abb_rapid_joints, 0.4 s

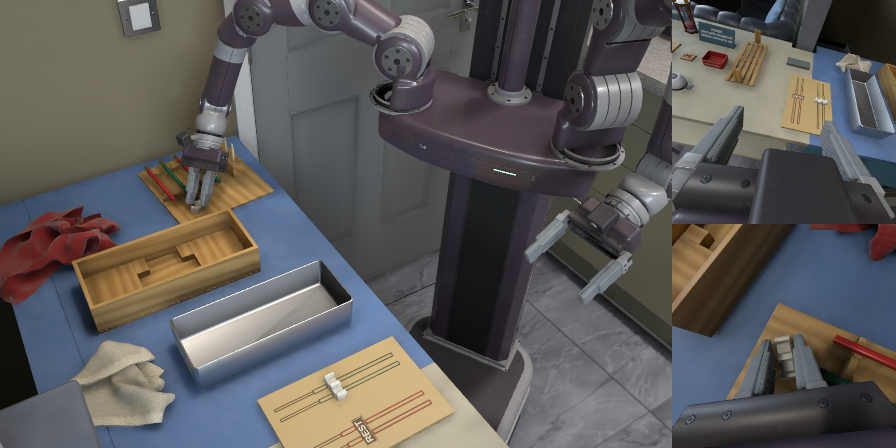R joints 78 61 28 69 65 43 33, 288 -581 33, 61 13 -78, 20 -98 0, 25. L joints 42 2 43 131 -70 -61 5, 382 230 277, 79 -39 -47, -44 -90 2, 94. Torso joints 801. Base. Camera 1156 295 971, -66 -38 -65, -50 86 0
T_ROB_R: MoveAbsJ [77.6,61.4,28.0,69.0,65.3,43.1,32.9], vmax, fine, tool0;
T_ROB_R: g_MoveTo 24.9;
T_ROB_L: MoveAbsJ [41.9,2.3,43.3,130.9,-70.2,-60.9,4.9], vmax, fine, tool0;
T_ROB_L: g_MoveTo 94.0;
Set_torso [801.2];
Set_base [0.0,0.0,0.0];

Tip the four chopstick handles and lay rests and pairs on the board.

T_ROB_R: MoveAbsJ [77.6,60.3,28.0,69.8,65.1,43.2,33.3], vmax, fine, tool0;
T_ROB_R: g_MoveTo 0.0;
